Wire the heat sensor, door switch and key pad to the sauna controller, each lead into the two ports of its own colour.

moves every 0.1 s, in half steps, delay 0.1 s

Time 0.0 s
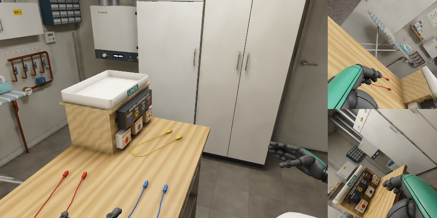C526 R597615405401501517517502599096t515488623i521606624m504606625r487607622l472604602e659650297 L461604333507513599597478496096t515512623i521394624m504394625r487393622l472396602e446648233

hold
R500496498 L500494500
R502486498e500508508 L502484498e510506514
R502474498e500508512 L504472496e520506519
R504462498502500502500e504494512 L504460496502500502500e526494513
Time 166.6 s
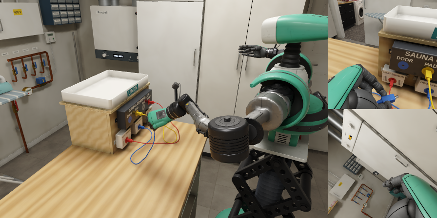C526 R627565611400501501501502600096t515488623i521606624m504606625r487607622l472604602e704620529 L489624472481578560595500530001t516465624i516442624m507455562r490457556l478458551e540576367

L504498518500450498500t503475489i504524488
L504496518500450500500
L503498520498450500500
L503498522498450498500e453500597
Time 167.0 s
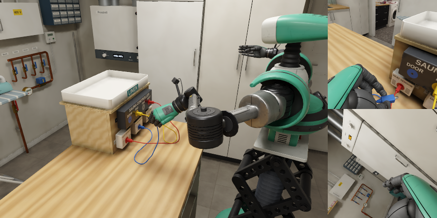C526 R627565611400501501501502600096t515488623i521606624m504606625r487607622l472604602e704620529 L489623476458577547575500566000t516464623i516442624m507455562r490457556l478458551e526577387

L501500524500450498500
L497500524498450500500
L491502524498456500500t504477491i504523490
L488504518500470498500t503485495i503515494
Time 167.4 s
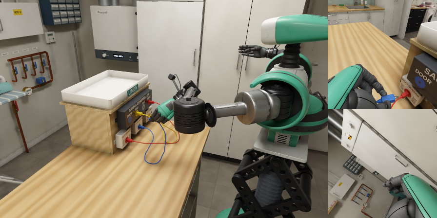C526 R627565612400501501501502600096t515488623i521606624m504606625r487607622l472604602e705620529 L488623481444578530547500588000t516464624i516442624m507455562r490457556l478458551e519579407

L492504508500486498500t502491497i501510497
hold
Lt502490497
Li502511496
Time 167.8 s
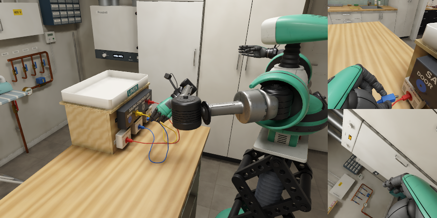C526 R627565612400501501501502600096t515488623i521606624m504606625r487607622l472604602e705620529 L487623482443578526542500591001t517464624i516441625m507455562r490457556l478458551e519580410

hold
hold
hold
hold
L484502504500498500500
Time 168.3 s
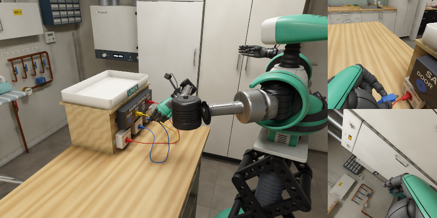C526 R627565612400501501501502600096t515488623i521606624m504606625r487607622l472604602e705620529 L487623482443578526542500591001t518465624i516442625m507455562r490457556l478458551e519580410

L468508507
L454512511500498500500
L446514511500498500500
L448512511500498502500t500488496i502512496
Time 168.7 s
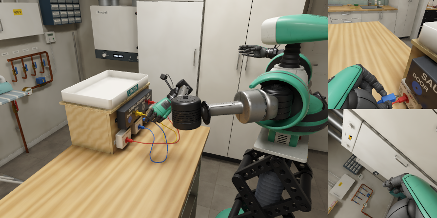C526 R627565612400501501501502600096t515488623i521606624m504606625r487607622l472604602e705620529 L480625483443578525540500592001t518465624i516442625m507455562r490457556l478458551e518581412

L458508511500498502500t500485495i502514495
L470504509t501482494i503517493
L482500508t501485495i503515494
L492500504t500490497i502511496
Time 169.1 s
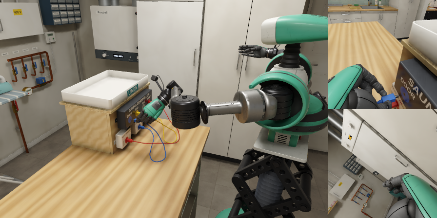C526 R627565612400501501501502600096t515488623i521606624m504606625r487607622l472604602e705620529 L471627485442578524539500592001t517464624i516442625m507455562r490457556l478458551e518581415

hold
hold
hold
L496498500
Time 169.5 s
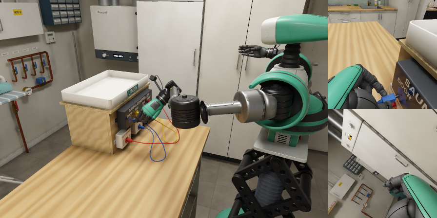C526 R627565612400501501501502600096t515488623i521606624m504606625r487607622l472604602e705620529 L470627485442578524539500592001t517465624i516442625m507455562r490457556l478458551e518581415

L492498500
L490500502
L492500502
L494500502
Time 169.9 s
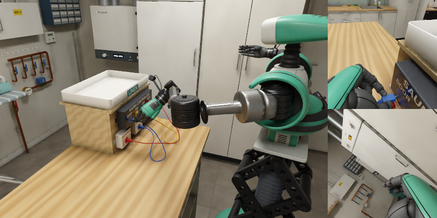C526 R627565612400501501501502600096t515488623i521606624m504606625r487607622l472604602e705620529 L469627486442578524539500592001t517465624i516442625m507455562r490457556l478458551e518581415

L494498502
L496498504
L494500504e500492504
Lt501488496i502512495
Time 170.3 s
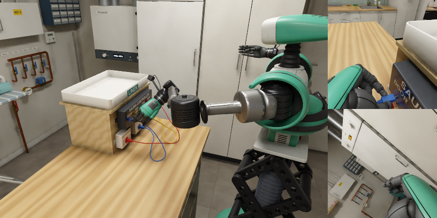C526 R627565611400501501501502600096t515488623i521606624m504606625r487607622l472604602e705620529 L468627486442578524539500592001t516465624i516442625m507455562r490457556l478458551e518581416

L494500504t502486495i503515494
L492502504t503483494i503518493
L492502504t503480492i503520491
Lt504478491i504522490
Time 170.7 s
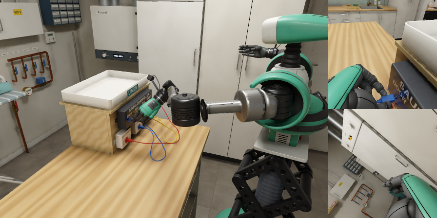C526 R627565611400501501501502600096t515488623i521606624m504606625r487607622l472604602e704620529 L467627486442578524539501592001t515464624i516442625m507455562r490457556l478458551e518580417

L494502504t505475489i505525488
hold
hold
L496502504t505476490
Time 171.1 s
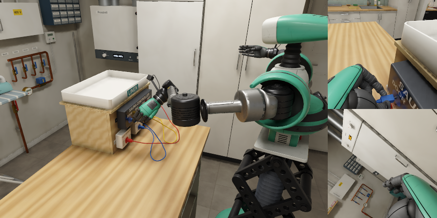C526 R627565611400501501501502600096t515488623i521606624m504606625r487607622l472604602e704620529 L467627486442578524539500592000t515463624i516442624m507455562r490457556l478458551e518580417

L496502506
L494504508
L490504510
L488502510
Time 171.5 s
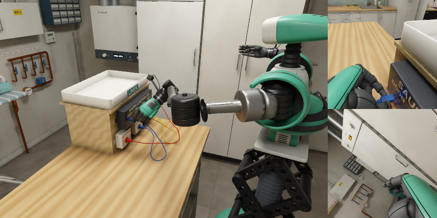C526 R627565611400501501501502600096t515488623i521606624m504606625r487607622l472604602e704620529 L467627487442578524539501592000t516464624i516442624m507455562r490457556l478458551e518581417

L486502510502500500500
hold
L488506510
hold
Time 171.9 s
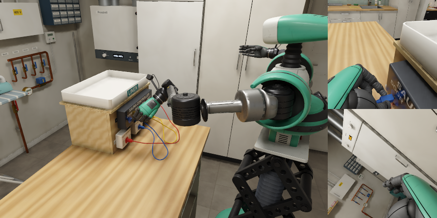C526 R628565611400501501501502600096t515488623i521606624m504606625r487607622l472604602e704620529 L467627487442578524538500592000t515463624i516442624m507455562r490457556l478458551e518581418

hold
hold
hold
L494504504t505482493i504519492
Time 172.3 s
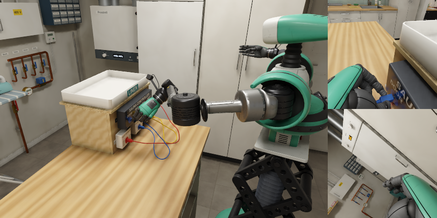C526 R628565611400501501501502600096t515488623i521606624m504606625r487607622l472604602e704620529 L467627487442578524538500592000t515463624i516442624m507455562r490457556l478458551e518581418

L498502500t502494498i501507498
L498502500t499500500i499500500
L500502500500500500500t498501500i498499500
L506506498500492500500t500501500i499498500
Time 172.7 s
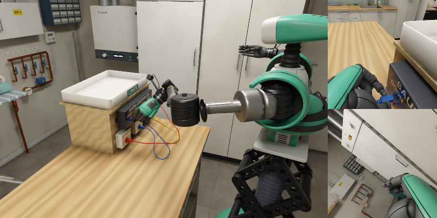C526 R627565612400501501501502600096t515488623i521606624m504606625r487607622l472604602e704620529 L467627487442578524539500592003t514465624i516440625m507455562r490457556l478458551e518581417

L514510496500486500500t501502500i500498500
L520510497500482500500t500503499i499497499
L520508497500482500500
L512506496t500503500i500499500m500500502r500501501l500501501
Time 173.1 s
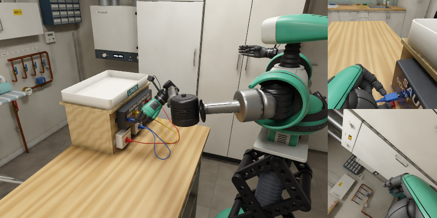C526 R627565612400501501501502600096t515488623i521606624m504606625r487607622l472604602e704620529 L470629486439577517527500596007t515468623i515437624m507455562r490457556l478458551e518583421

Lt500503501m500501505r500502503
Li500500501m500501504r500503504l501502505
Li499499501m499501507r500501506l500501504
Lt500498500i499501500m499500508r500501508l501501507
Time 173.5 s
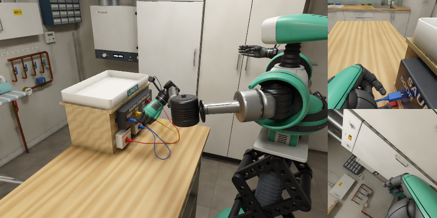C526 R627565612400501501501502600096t515488623i521606624m504606625r487607622l472604602e704620529 L471629486439578517526500596010t515471624i515436625m507456567r490460560l478460555e518583421

L500498502t500495500i500505500
Lm500500504
L502498502500498500500t500496500i500505500
Lt500496500i500505500
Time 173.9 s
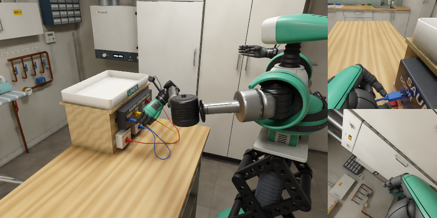C526 R627565612400501501501502600096t515488623i521606624m504606625r487607622l472604602e704620529 L471629486439578516526500597003t515466624i516441626m506457574r490460566l479461560e519583422

L500500500t500496500i500505500
Lt500496500
Lt500496500i500500499
Lt500499500i500503499
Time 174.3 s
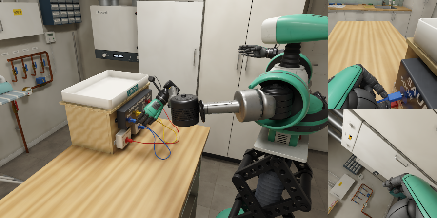C526 R627565611400501501501502600096t515488623i521606624m504606625r487607622l472604602e704620529 L471629486439578516525500597000t515463624i516443626m506457574r490460566l479461560e519583422

L496498500t501493498i502510497m500500499r500500498l500500499
L494496502t502486494i503518494m500500497r500500497l500500497
L492496504t503481492i504522491
L490498506t503481492m500500497r500500497
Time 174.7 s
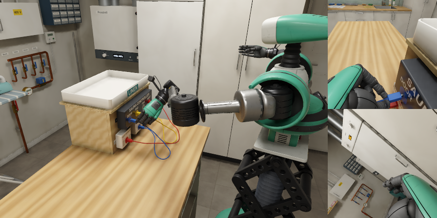C526 R627565611400501501501502600096t515488623i521606624m504606625r487607622l472604602e704620529 L471629486439578516525500597000t514461624i516445626m506457572r490460564l479461558e519583422

L488500508m500500497r500500497l501499498
L484500510m500500497l501499498
L482502510m500500497r500500497l501499498
L480502511m500500497r500500497l500500498
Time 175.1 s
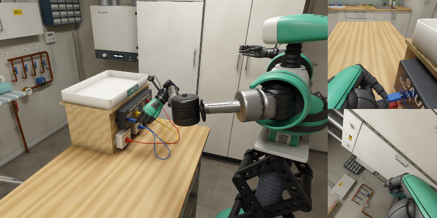C526 R628565611400501501501502600096t515488623i521606624m504606625r487607622l472604602e705620529 L470629486439578515525500597000t513460623i516445626m506456569r490460561l479460555e519583423

L478502513
L476502515m500500497r500499497l500500498
hold
Lm500500497l500499498
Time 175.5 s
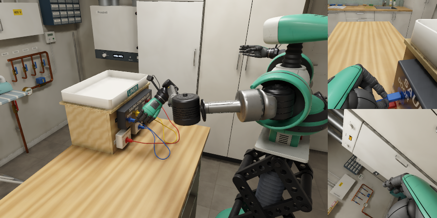C526 R628565611400501501501502600096t515488623i521606624m504606625r487607622l472604602e705620529 L470628487439578515525500597000t513459623i516444626m506456566r490460558l479460553e519583424

hold
Lm500499498r500499499
hold
L478504511
L476504511r499499499l500499499
L474504513
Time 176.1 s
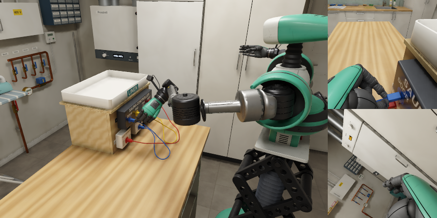C526 R628565611400501501501502600096t515488623i521606624m504606625r487607622l472604602e704620529 L469628487439578515524500597000t513459623i516444626m506455563r490458556l478459551e519583424

L474504515e500492508
hold
hold
hold
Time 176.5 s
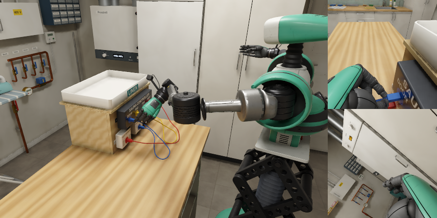C526 R629565611400501501501502600096t515488623i521606624m504606625r487607622l472604602e705620529 L469628487439578515524501597000t513459623i516444626m506455563r490458556l478458551e519582424

hold
L488504506
L502500498
L508500496
L510500496500502500500
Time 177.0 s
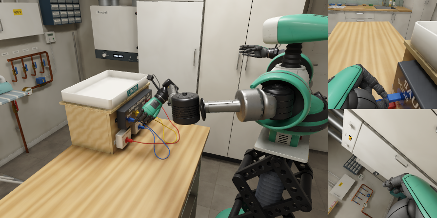C526 R627565612400501501501502600096t515488623i521606624m504606625r487607622l472604602e704620529 L470628486439578516525500597000t514459623i516445626m506455563r490458556l478458551e518582422

hold
L508500498
hold
Lt502487495i503517493r500499500
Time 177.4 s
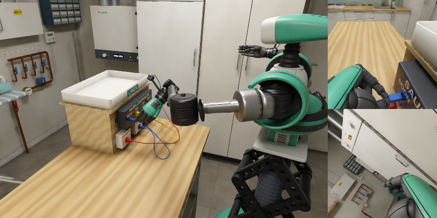C526 R627565612400501501501502600096t515488623i521606624m504606625r487607622l472604602e704620529 L470628486439577516526500597000t515460623i517445626m506455563r490458556l478458551e518582422

Lt501493498i501511496m500500501r500500501l501501501
Lt500496499i499507497m500500502r500500502
L498500502t499507501i497497500m500501504r500500503
L494502504t499526503i497474503m500501507r500501504l501502505
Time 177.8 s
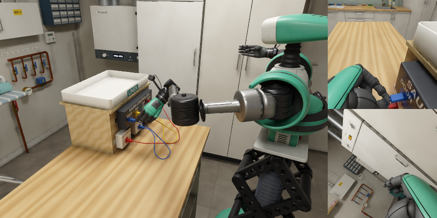C526 R627565611400501501501502600096t515488623i521606624m504606625r487607622l472604602e705620529 L471627486439577516526500597000t515458623i517449624m506455564r490458557l478459551e518582421

L494502504t500537501i498462501m500501505r500502507l500501504
L498500500t500532500i498463500r500501504l500501507
L510488496500504498500i500480498m500500502l500501504
L522476491500510496500i500494499m500500505r500500502
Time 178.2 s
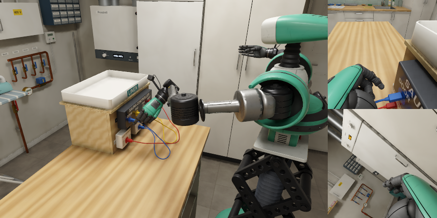C526 R627565612400501501501502600096t515488623i521606624m504606625r487607622l472604602e704620529 L471628486439578516526500597044t515493625i515412626m506457570r490459563l478460557e518582421

L526470487496526492500m500500504l500500501
L526470485494540488500r500500502e502474438
L527468481494546488500r500500502e506472428
L529464477492546488500e510472424
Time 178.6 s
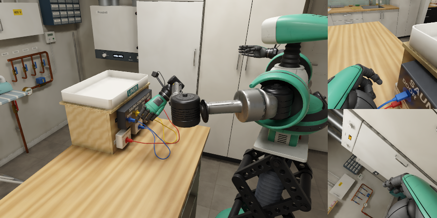C526 R627565612400501501501502600096t515488623i521606624m504606625r487607622l472604602e704620529 L476621484449582527547500588049t515497624i515409625m506457574r490459565l478461559e519577409

L535462467490546488500e516474420
L541454457490544488500
L547448445490540490500
L552444437490534492500
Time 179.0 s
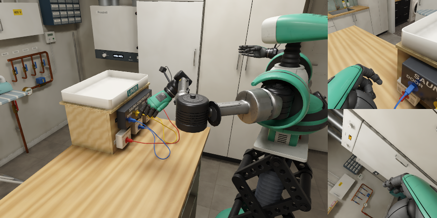C526 R627565612400501501501502600096t515488623i521606624m504606625r487607622l472604602e704620529 L485613477467588535573500568049t515497624i515409625m506457574r490459566l478461559e524572390

L552448437492524494500
L545454443496514496500
L531466459498508498500
L519478474
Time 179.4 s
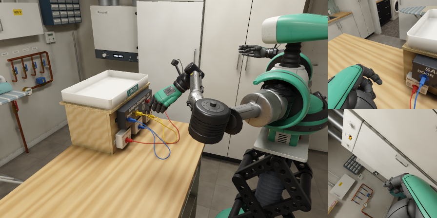C526 R627565611400501501501502600096t515488623i521606624m504606625r487607622l472604602e704620529 L495603465476590536583500556049t515497624i515409625m506457574r490459566l478461559e531570378

L508490488
hold
hold
hold
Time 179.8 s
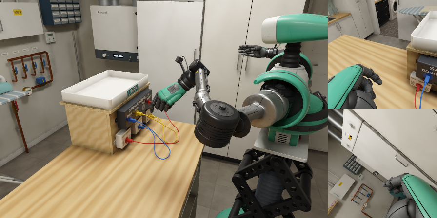C526 R627565612400501501501502600096t515488623i521606624m504606625r487607622l472604602e704620529 L498600462476590536584500555049t515497624i515409625m506457574r490459566l478461559e533570374

hold
hold
hold
hold
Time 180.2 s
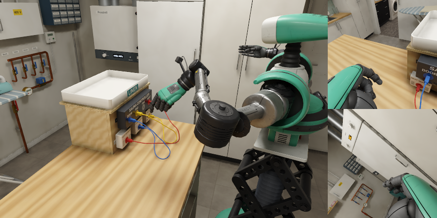C526 R627565612400501501501502600096t515488623i521606624m504606625r487607622l472604602e704620529 L498600462476590536584500555049t515497624i515409625m506457574r490459566l478461559e533570375

hold
hold
hold
hold
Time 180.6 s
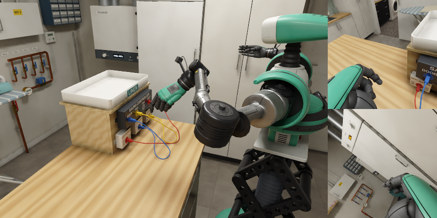C526 R627565612400501501501502600096t515488623i521606624m504606625r487607622l472604602e704620529 L498600462476590536584500555049t515497624i515409625m506457574r490459566l478461559e533570375

done
